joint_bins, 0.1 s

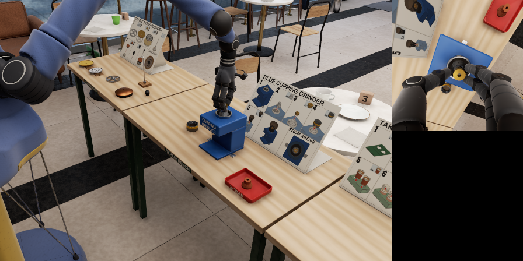R joints 133 13 111 102 49 34 -19, 526 -799 1001, 0 -1 -100, -98 20 0, 28, tips 0 -26 176, 15 25 178, -15 24 178. Torso joints 589. Base. Camera -725 -1130 1683, 79 29 -53, 36 -93 2

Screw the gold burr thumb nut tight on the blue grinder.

125 127 125 128 133 126 92 47 128 128 128 128 128 128 128 128 128 128 128 128 128
